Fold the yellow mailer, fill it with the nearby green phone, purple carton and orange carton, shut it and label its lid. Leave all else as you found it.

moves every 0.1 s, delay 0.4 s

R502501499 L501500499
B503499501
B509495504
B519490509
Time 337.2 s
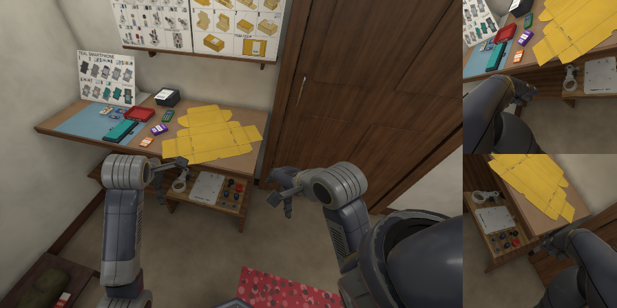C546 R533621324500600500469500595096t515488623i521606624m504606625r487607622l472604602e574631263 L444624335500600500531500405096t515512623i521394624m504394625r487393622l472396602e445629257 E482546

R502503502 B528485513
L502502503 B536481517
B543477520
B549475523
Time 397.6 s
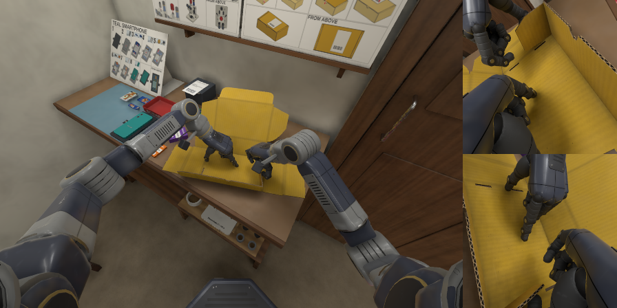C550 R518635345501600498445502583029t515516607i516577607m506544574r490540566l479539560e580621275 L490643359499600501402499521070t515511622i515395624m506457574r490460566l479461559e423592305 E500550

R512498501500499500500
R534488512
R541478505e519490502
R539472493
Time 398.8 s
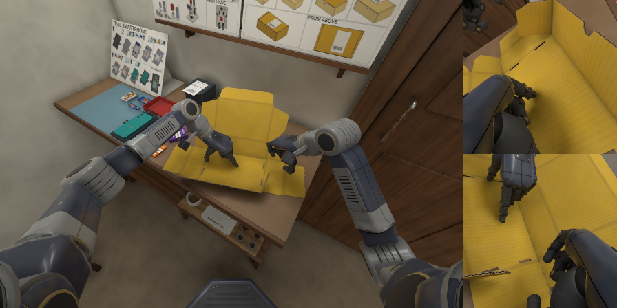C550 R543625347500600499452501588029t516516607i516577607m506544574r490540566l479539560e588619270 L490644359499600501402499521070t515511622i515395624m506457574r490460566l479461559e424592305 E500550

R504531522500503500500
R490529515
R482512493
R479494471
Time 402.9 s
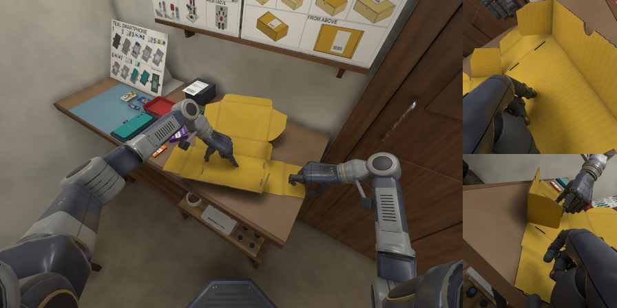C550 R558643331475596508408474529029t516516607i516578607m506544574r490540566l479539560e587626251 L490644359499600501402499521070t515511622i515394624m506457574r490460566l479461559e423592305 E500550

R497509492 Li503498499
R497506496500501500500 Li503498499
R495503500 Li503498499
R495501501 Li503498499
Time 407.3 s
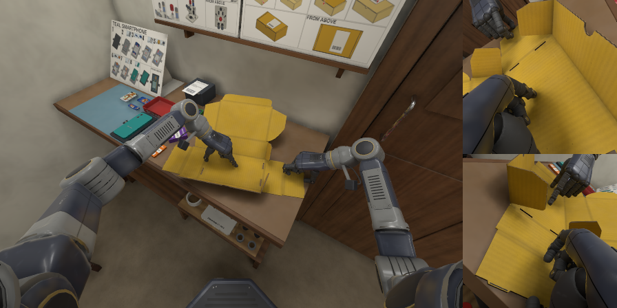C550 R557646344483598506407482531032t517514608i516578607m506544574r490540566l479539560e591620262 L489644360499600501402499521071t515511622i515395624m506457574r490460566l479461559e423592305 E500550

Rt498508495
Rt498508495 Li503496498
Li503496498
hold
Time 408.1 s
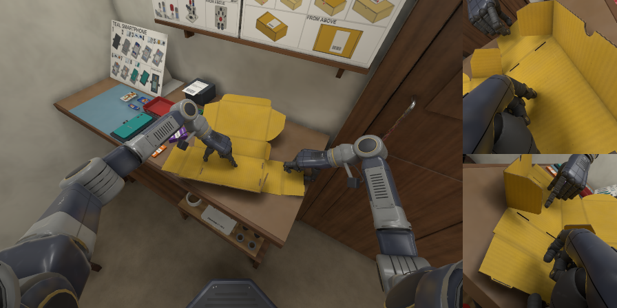C550 R557643344483598506407481531028t516518607i516578607m506544574r490540566l479539560e592620263 L489644360500600501402500521071t515512622i515396624m506457574r490460566l479461559e422592305 E500550

R482487503500499503500
R481490503500499504500t499502498 Li503495498
R481492503 Li503495498
R481495504500499502500t499499500
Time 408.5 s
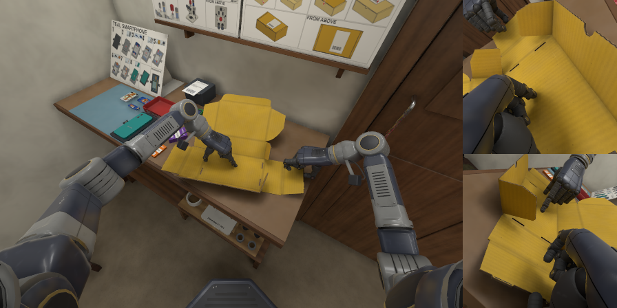C550 R555637344481598508407480531026t516519605i516578607m506544574r490540566l479539560e592619264 L489644360500600501402500521071t515512622i515396624m506457574r490460566l479461559e423592305 E500550

R485497503t499497500 Li503495498
R505500497500499502500t499495501 Li503495498
R523502492501500503500
R520501493t500496501
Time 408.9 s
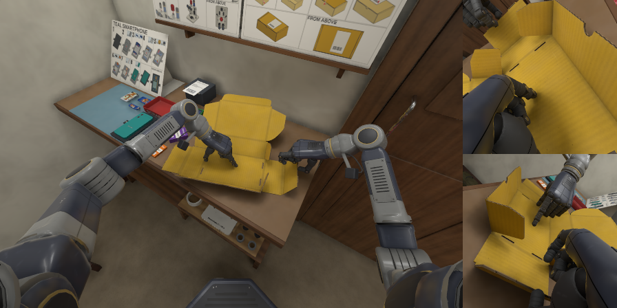C550 R549631346478597508408477530023t516522604i516578607m506544574r490540566l479539560e593618267 L490644360500600501402500521071t514512622i515395624m506457574r490460566l479461559e423592305 E500550

R508500497500500501500t501497501 Li503495498
hold
hold
R507512498e502500498
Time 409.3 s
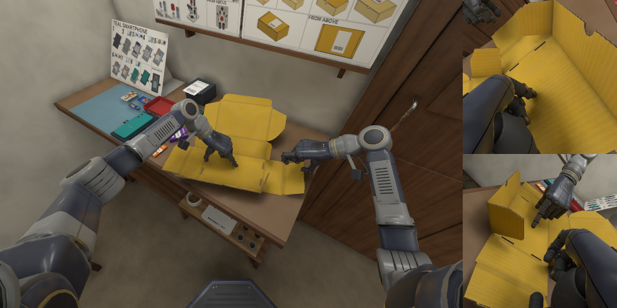C550 R553631343476597509408474530027t515518606i516578607m506544574r490540566l479539560e593619264 L490644360499600501402499521071t515512622i515395624m506457574r490460566l479461559e423592305 E500550

R514524496500499501500
R516528495 Li504495498
R513526496500500501500
R499519499 Li504494498
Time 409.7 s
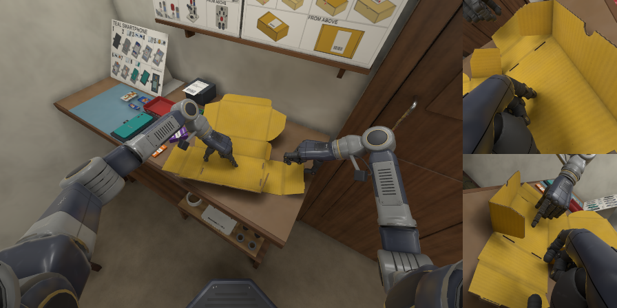C550 R555633343476597508408474530029t516516607i516578607m506544574r490540566l479539560e594619263 L490644360500600501402499521071t515512622i515395624m506457574r490460566l479461559e424592305 E500550

R484511503
R480501505
R482491504 Li503495498
R483484504500500500500
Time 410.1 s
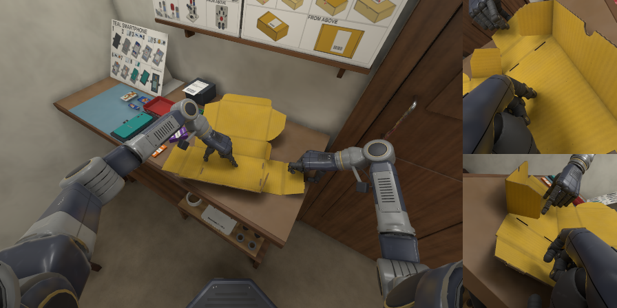C550 R558643342474596508408472529029t516516607i516578607m506544574r490540566l479539560e591622260 L490643360499600501402499521071t515512622i515395624m506457574r490460566l479461559e423592305 E500550

R482479504499500499500 Li503496498
R478471505499500498500e507488520
R474466506499500498500e508485524
R474472506
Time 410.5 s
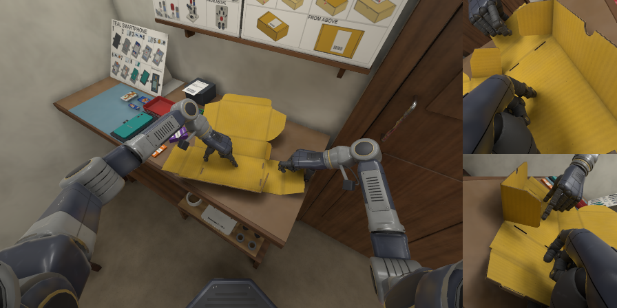C550 R551641343474596508408473529029t516516607i516578607m506544574r490540566l479539560e590622261 L490643360499600501402499521071t515512622i515394624m506457574r490460566l479461559e423592305 E500550

R475481506500500499500
R476486506t500501500
R475488506
R466494508500500499500
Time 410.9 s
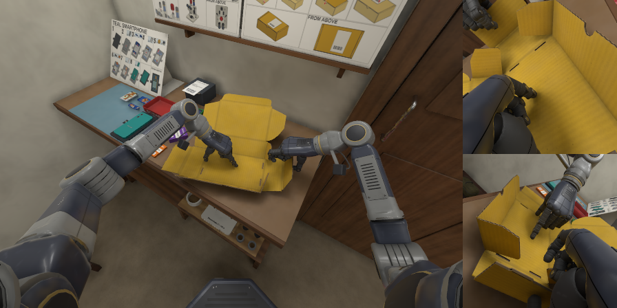C550 R538627346477597507407476530030t516516607i516578607m506544574r490540566l479539560e592617271 L490643360500600500402499521071t515512622i515395624m506457574r490460566l479461559e423592305 E500550

R457502510499500499500t500503499r500499498
R456513510t500504499r500499498
R467521508t501505498e486502510
R501513500r500498499
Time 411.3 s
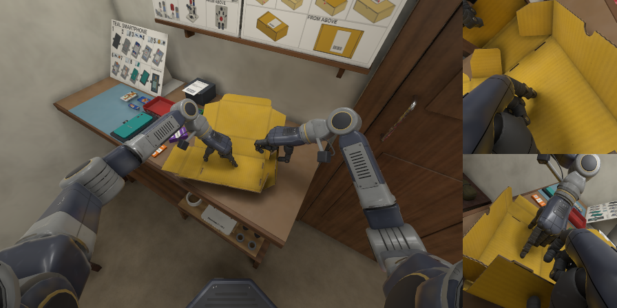C550 R526620349480598507407479529032t516514608i516578607m506544574r490541568l479539560e590613280 L489644360500600501402499521071t515512622i515395624m506457574r490460566l479461559e423592305 E500550

R535501492500501501500r500497500 Lt498494501i503494497
R550497489499501501500 Li503493497
R550493489498501499500r500498500 L502509495t498494501
R543482490498500496500t499499500r500500501 L502491496
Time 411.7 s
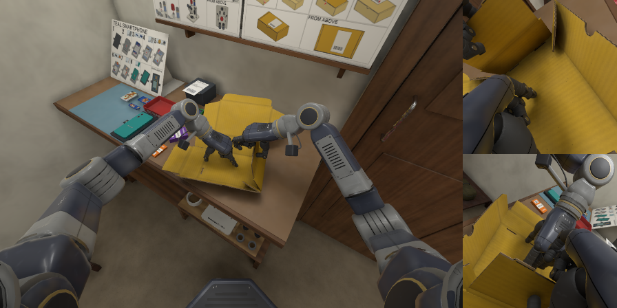C550 R515622352482598506406481529028t516517606i516578607m506544574r490542565l479539559e587611285 L490643360500600501402499521071t514512622i515395624m506457574r490460566l479461559e424592305 E500550

R535473492498500494500t499498501e519479506 L503473496i504493497
R521481494 L502473498t501502501i501497499
R508493496t500498501 Lt502504500i498501500
Lt502504500i497503501
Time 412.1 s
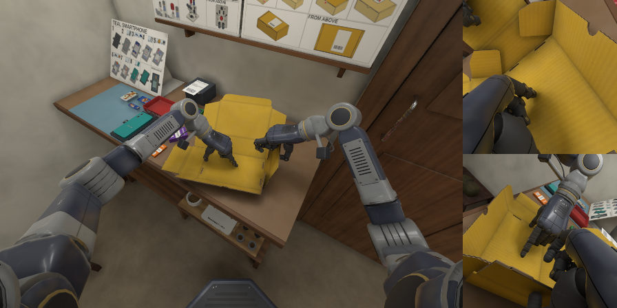C550 R535617347485599505406484530027t517519606i516578607m506544574r490539565l479539560e594610278 L490642358499600500402499522068t513508623i517393623m506457574r490460566l479461559e423592304 E500550

hold
hold
L501500498
B501504495
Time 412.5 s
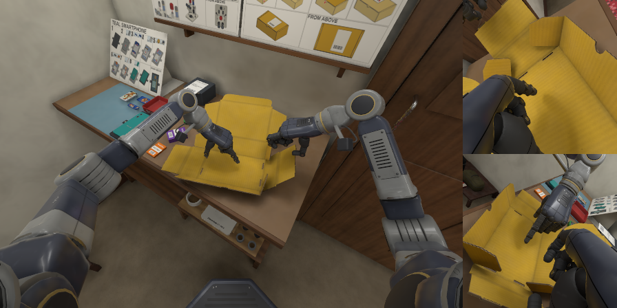C550 R540612345488599504406487530029t516517607i516578607m506544574r490540566l479539560e597607279 L490635358500600500403500522071t515511623i516393623m506457574r490460566l479461559e422589305 E500550

B505514481
B509525466
B511530461
B509524469
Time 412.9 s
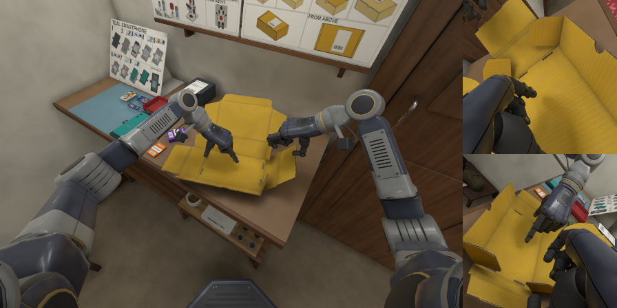C550 R540612345488599503406487530029t516516607i516578607m506544574r490540566l479539560e596607279 L490635358500600499403500522071t515512623i515394624m506457574r490460566l479461559e421589305 E500550

B504511485
hold
hold
R502500499500500500500
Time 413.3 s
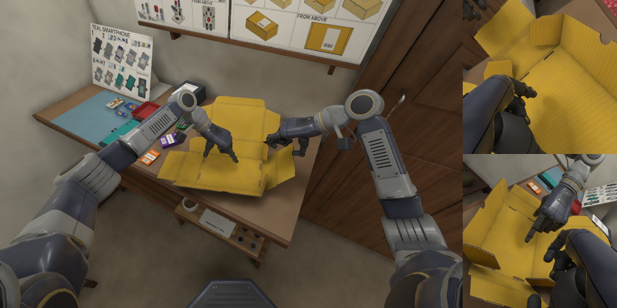C550 R540612345489599503405488530029t516516607i516578607m506544574r490540566l479539560e598607279 L490636358500600499403500522071t515512623i515394624m506457574r490460566l479461559e423589304 E500550

hold
hold
hold
hold
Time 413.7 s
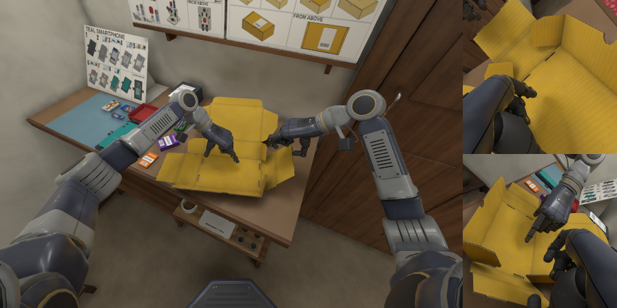C550 R540612345488599503406487530029t516516607i516578607m506544574r490540566l479539560e596607279 L490635358499600500403499522071t515511623i515394624m506457574r490460566l479461559e421589305 E500550

hold
hold
Ri500500501
Rt501498504i500503506m500500504r500500501
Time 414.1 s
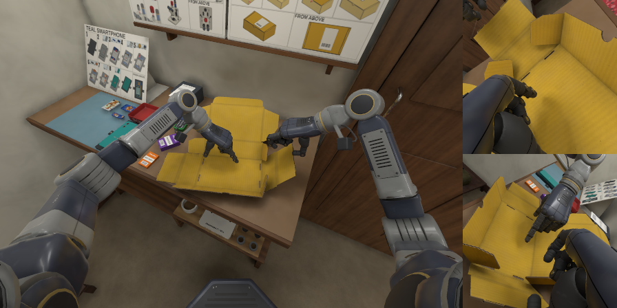C550 R540612345488599503405488530029t516516607i516578607m506544574r490540566l479539560e597606279 L490635358500600499403500522071t515512623i515394624m506457574r490460566l479461559e422589305 E500550

Rt501491512i500511514m499501520r500499514l501499504
Rt502482516i502521516m498522542r498511539l501500525
Rt498476511i504523509m498555544r495546553l497523546
Rt500481504i505514502m499553528r497563539l491557539
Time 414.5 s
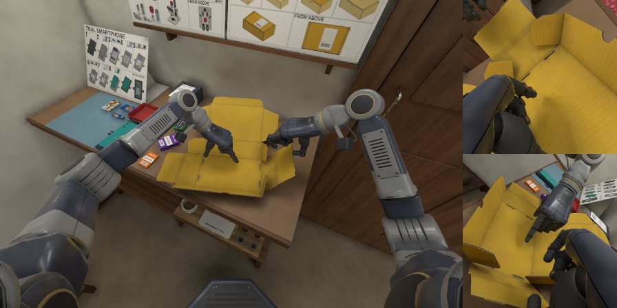C550 R540612345488599503405488530030t516516608i516579609m506544575r490540566l479539560e597606279 L490635358500600499403500522071t515512623i515394624m506457574r490460566l479461559e422589305 E500550

Rt499490500m500536508r499554515l492559518
Rt499496499i502501500m500517500r502523500l497536499
Rr501510498l501515495
Rl500508496
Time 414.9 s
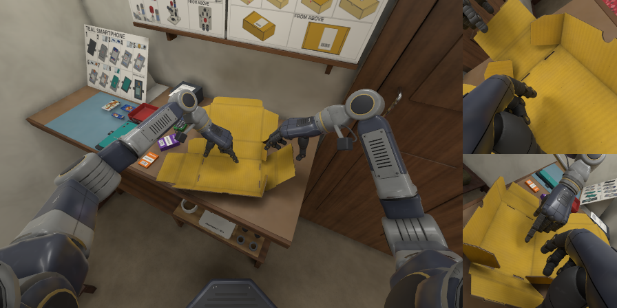C550 R540612345488599503405488530090t516492624i519605624m504589625r486579622l475562607e597606279 L490635358500600499403500522071t515511623i515394624m506457574r490460566l479461559e422589305 E500550

hold
hold
hold
R492497497500501499500t500514502i500488502m500492500r500492500l501493504 L500487497500498500500t500492501i500508501
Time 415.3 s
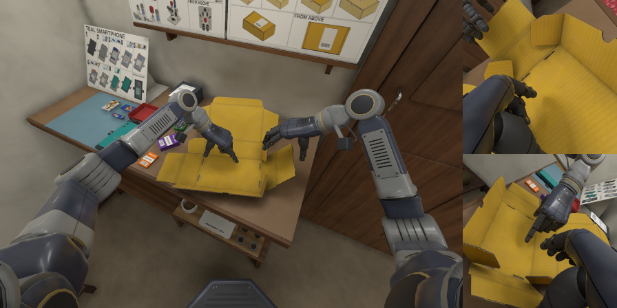C550 R540612345488599503405488530096t515488623i521606624m504606626r487606622l472601604e597606279 L490635358500600499403500522071t515512623i515394624m506457574r490460566l479461559e422589305 E500550

R483493496500503498500t500518502i500484502m500488500r500488500l501491505 L499476495500496500500t500488501i500511501
R480492495499504497500i500486501m500489500r500488500l501491504 L497480492500492500500t500488501i500513501
R481494495499503497500t500511500i500491500m500488500r500488500l500490504 L495491489500489499500t500491497i500513491
R481496496499503498500t500510500i500491500m500488500r500488500l500488502 L494495487500487499500t500490491i500514485
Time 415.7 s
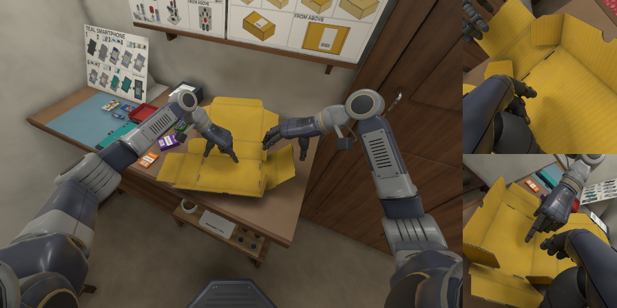C550 R538612345489599503406488531096t515490623i521603625m504604625r487605622l472603603e597606280 L490633358500600499402500521068t515510624i515397625m506457574r490460566l479461559e421589304 E500550

R482497497500503498500t500505500i500491500m500488500r500488500l500495501 L494495487501487499500t501487483i501511484
R483500498500502498500t500504500i500498500m500495500r500495500l500498499 L494495487501487499500t501490485i500503492e482506486
R484503499499502499500t500502500i500497500m500496500r500496500l500498499 L494495488500487499500t500496491i500502496
R485506499499502499500t500509499i500496499m500498499 L494496488500487499500t499499499i500502499
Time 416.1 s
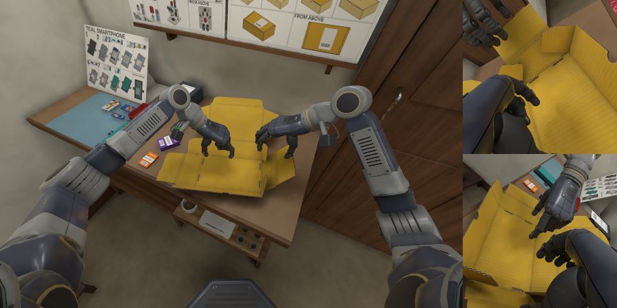C550 R529609344493600502407493536063t515509625i521586626m504588626r487588622l473587610e595604284 L488627354501600500400501506042t515494622i515417617m506457574r490460566l479461559e414591300 E500550

R485509500500501498500t500501500i500498500m500498500 L494496487500487499500t499493500i501508497m500500498r500499498l500499498
R485511500500501499500t500510498i500495499m500496499 L493495487500487499500t500499499i500501500m499500500r500499500l500500501
R486511500499501499500t500497500i500501500m500500501e493499506 L493495488500486499500i500498500m500500501r500500501l500500501
R486511501499501499500m500501500 L493495487500486499500
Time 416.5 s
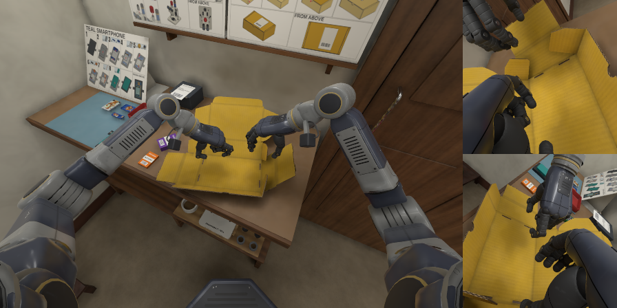C550 R522610344496600501408496539051t515514625i521580626m504580625r487581622l473582609e592604288 L485625349503600501401503485030t516485607i516422608m506457574r490460566l479461559e406594293 E500550

R487512501500501499500 L492496487500487499500
R490520500500501499500 L489500486500488500500
R493527500 L486503483499488501500e488506480
R497535499 L483507480499488502500e488508475
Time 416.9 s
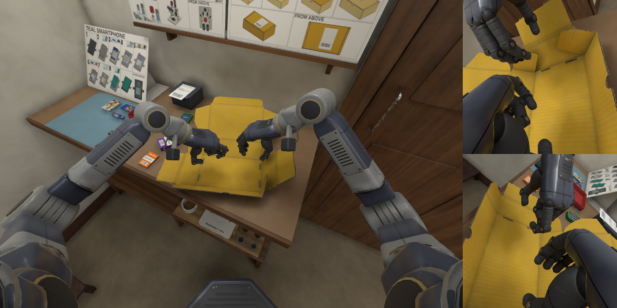C550 R515615344499600500409499541048t515516624i521579625m504579625r487580622l473582609e589604290 L481623344504600502407505464028t516483607i516423607m506457574r490460566l479461560e401597286 E500550

R499539499 L479512478499488502500e489511469
R500539499 L476515477498489502500
R500537499 L475516477498489503500
R500530499 L475516476498489503500
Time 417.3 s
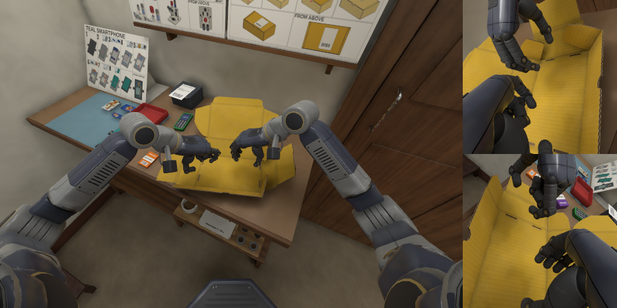C550 R511627345500600500409500541051t515514624i521579626m504580625r487580622l473582609e586609287 L474624337503600502415504447029t516483607i516423607m506457575r490460567l479461560e396601276 E500550

R501522499 L477515478498490502500
R502514498 L487509486499494502500
L497504496
Rt500501501
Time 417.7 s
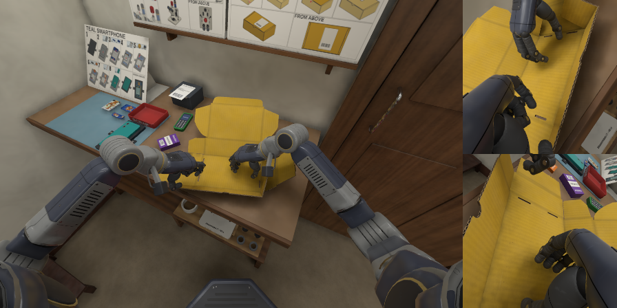C550 R511642345499600500409499541051t515513624i521579625m504580625r487580622l473582609e584616280 L463631327500600500426500433029t516483607i516423607m506457575r490460567l479461560e393607258 E500550

hold
hold
hold
L501499501
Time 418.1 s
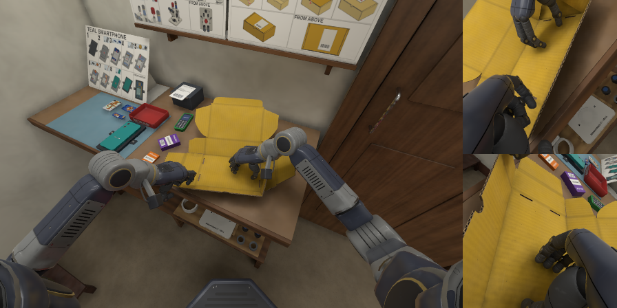C550 R511642346499600501409499542051t515513624i521580625m504580625r487580622l473582609e584616281 L459634324499600499430498429029t516483607i516423607m506457575r490460567l479461560e393609253 E500550

L501499502
Rt499501500
Rt499501501
R502514498500500500500m499500501
Rt498502501
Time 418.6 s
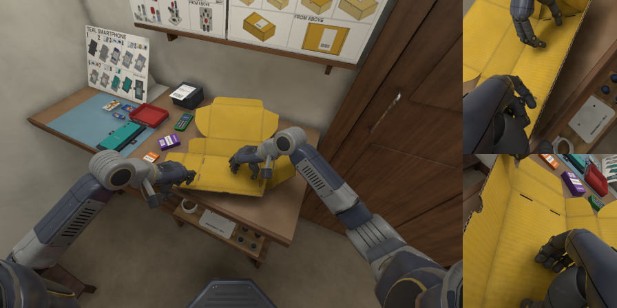C550 R511642346500600500409500542051t516513624i521580625m504580625r487580622l473582609e584616282 L459634324498600499430498429029t516483607i516423607m506457575r490460567l479461560e393609254 E500550

L501508508
Ri500501500 L501523521
L502522531
L505503536500502500500e502490532
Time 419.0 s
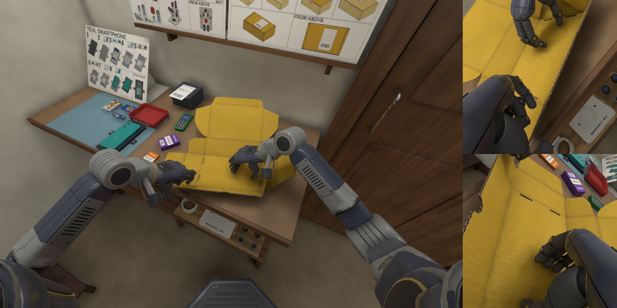C550 R511642346500600500409500542051t515513625i521580625m504580625r487580622l473582609e584616282 L459634325498600499430498429029t516483607i516423607m506457575r490460567l479461560e393609254 E500550

Rt499502500 L511488535500504500500e501483540
Rm500500501 L519485530500505500500e505484539
L527486520501505500500e508488534
L533488509501505500500e510491528
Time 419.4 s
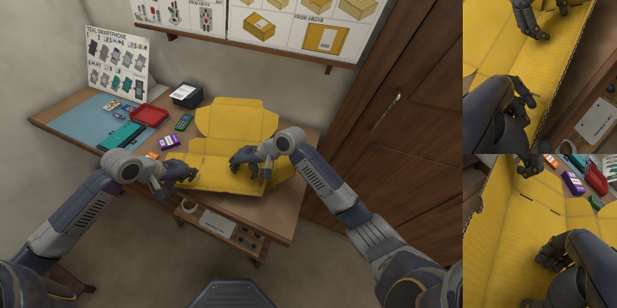C550 R511642346500600501409500542051t515514625i521580625m504580625r487580622l473582609e584616282 L459640333498600498429498429029t516483607i516423607m506457575r490460567l479461560e395610259 E500550

L534493498500505500500e511496520
Rt498502500 L532498488500505500500e510501511
L528502483500504500500e507504504
L522506482500503500500e505506500
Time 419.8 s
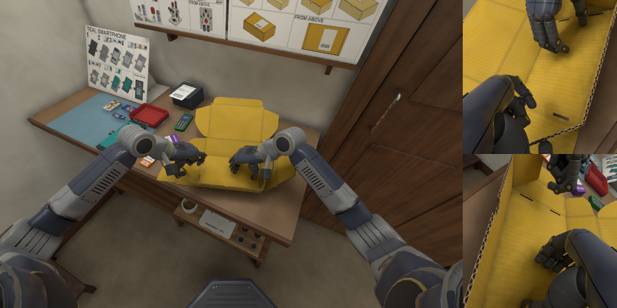C550 R511642346500600501409500542051t515513625i521579625m504580625r487580622l473582609e584616281 L469634346498600499424498435029t516484607i516423607m506457575r490460567l479461560e398602279 E500550

Rt498503500i500502501 L516509483500503500500e503508495
L512511483500503500500e502509493
L500504494e497503494
Rm501501500 L482489513t501500500e491492499
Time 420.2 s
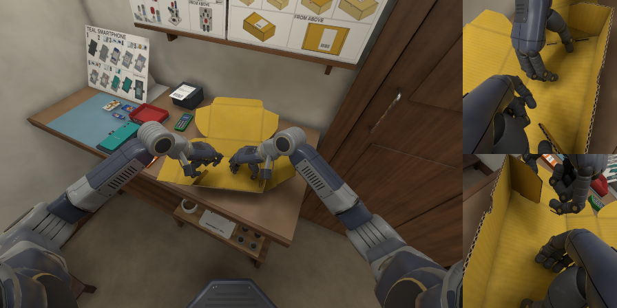C550 R511643346500600501409500542051t515513624i521579625m504580625r487580622l473582609e583616281 L481634341498600499420498441029t516484607i516423607m506457575r490460567l479461560e402603282 E500550

L467478517e484485497
L462473502
Ri500502500 L464475498500499500500
L470483509500497500500
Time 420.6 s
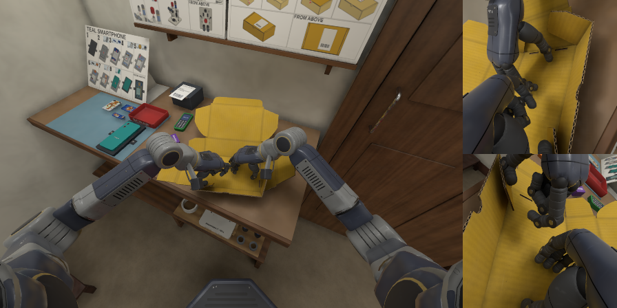C550 R510642346499600501409499542051t515514624i521580626m504580626r487580622l473582609e583616281 L483635337498600499418498443029t516483607i516423607m506457575r490460567l479461560e401603281 E500550

Rt498503500 L475494525499494500500
Rm499500500 L478504538499492500500
L479510545500491501500e504492514
Rm499499500 L479511547501491501500e505491516
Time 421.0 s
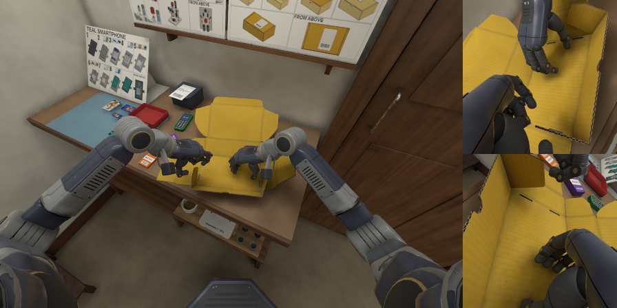C550 R511642346500600501409499542051t515514624i521580626m505580625r487580622l473582609e584616281 L467624340499600500418499442029t516483607i516423607m506457575r490460567l479461560e394599276 E500550

L479511546501491500500e508493517
L479511546500490500500e510493518
L484519540500492501500
L492531530501495501500
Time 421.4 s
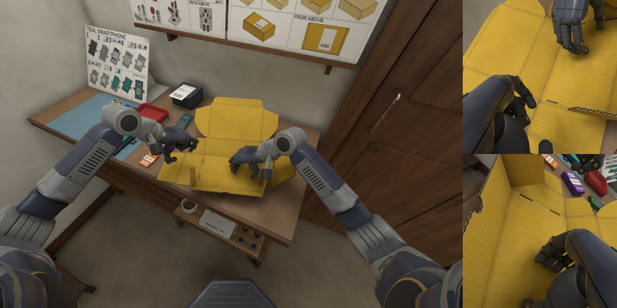C550 R511642346500600501409499542051t515514624i521580626m504580625r487580622l473582609e583616281 L456626356499600498426498433029t516483607i516423607m506457575r490460567l479461560e395595281 E500550

L505535518
L519531507
Ri501502500 L521515490
L510491470e487505482
